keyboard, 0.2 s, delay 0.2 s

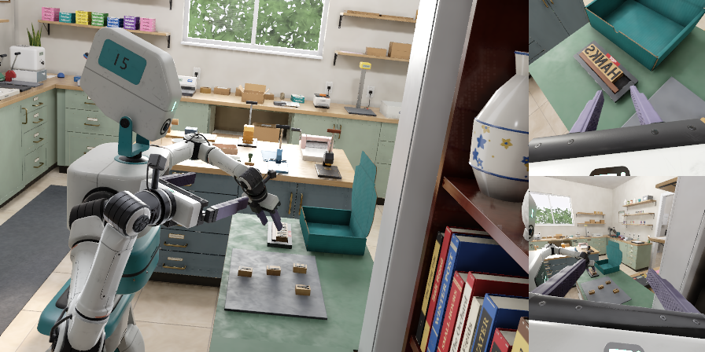R -63 374 1102, 52 7 85, 84 13 -52, 128. L 106 748 1885, 36 79 49, 80 0 -59, 56. Base. Camera 1704, 3 29 96, 99 -10 0

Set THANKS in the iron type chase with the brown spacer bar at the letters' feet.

L> a9 r4 s22 e13
